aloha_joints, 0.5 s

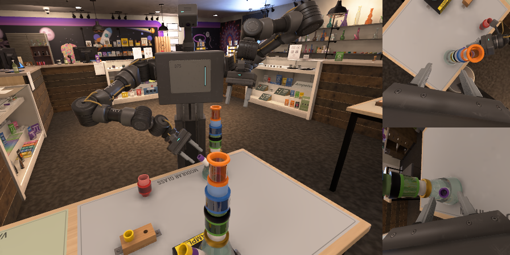R joints 67 35 -93 121 -32 -22 -54, 433 -2 114, 17 74 -65, 52 -63 -58, 52. L joints 130 38 -104 139 -63 11 -23, 420 170 342, 26 -23 -94, -62 -79 2, 68. Torso joints 763. Base. Camera 1200 -55 561, -92 4 -38, 6 100 -3
[2.270, 0.655, -1.811, 2.421, -1.106, 0.195, -0.400, 0.61, 1.173, 0.604, -1.621, 2.105, -0.557, -0.376, -0.947, 0.48, 0.763, 0.000, 0.000, 0.000]

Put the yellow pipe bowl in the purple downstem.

[2.269, 0.655, -1.811, 2.422, -1.106, 0.193, -0.400, 0.61, 1.317, 0.668, -1.653, 2.011, -0.728, -0.336, -0.806, 0.48, 0.764, 0.000, 0.000, 0.000]
